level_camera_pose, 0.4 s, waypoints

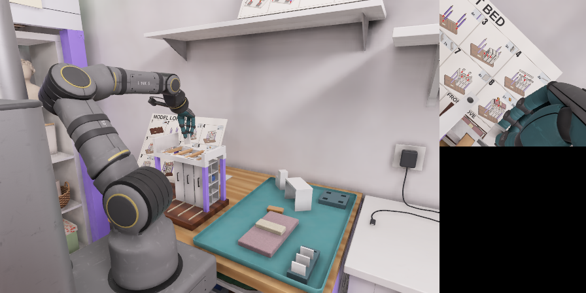R -122 203 938, -5 100 8, 54 -4 84, 0, tips 13 33 105, 20 46 106, 6 46 106. Base. Camera 438, 0 26 97, 100 2 0
R469551485495600508554496584000t500500500i500500500m500500500 B500500500

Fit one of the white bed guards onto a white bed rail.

R470551484495600508553496584000t501506498i499497499m500497499
